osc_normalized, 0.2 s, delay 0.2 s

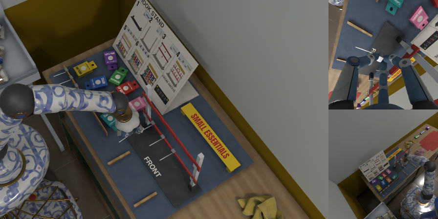R 522 -137 184, 22 -1 -98, 97 7 22, 8, tips 0 -20 146, 7 4 146, -6 4 146. Base. Camera 158 -778 1674, 30 38 -87, 84 -54 5

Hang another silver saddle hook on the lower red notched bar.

[0.117, -0.324, 0.036, 0.025, -0.114, -0.024, 1.00, 0.000, 0.000, 0.000, 0.000, 0.000, 0.000, 0.000, 0.000, 0.000, 0.000, 0.000, 0.000]
